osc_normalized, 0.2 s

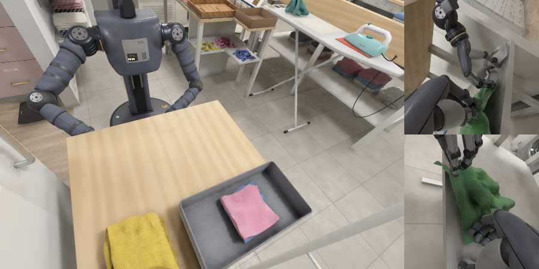R 556 -193 480, -3 -13 -99, 56 82 -13, 43, tips 15 19 124, 22 80 126, 4 74 125, -13 75 122, -28 77 109. L 517 -48 519, 57 -22 -79, -36 80 -48, 0, tips 16 -50 124, 23 -58 127, 2 -52 127, -12 -47 122, -28 -49 110. Base. Camera 1080 -160 1389, -52 36 -77, 44 89 12

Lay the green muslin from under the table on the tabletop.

[0.000, 0.000, 0.000, 0.000, 0.000, 0.000, 0.12, 0.000, 0.000, 0.000, -0.001, -0.008, 0.001, 0.000, 0.000, 0.000, 0.000, 0.000, 0.000, 0.000, 0.000, 0.000, -0.039, 0.072, 0.029, -0.077, 0.063, 0.176, 1.00, 0.000, 0.000, 0.000, 0.000, 0.000, 0.000, 0.000, 0.000, 0.000, 0.000, 0.000, 0.000, 0.000, 0.000, 0.000, 0.000, 0.000, 0.000]
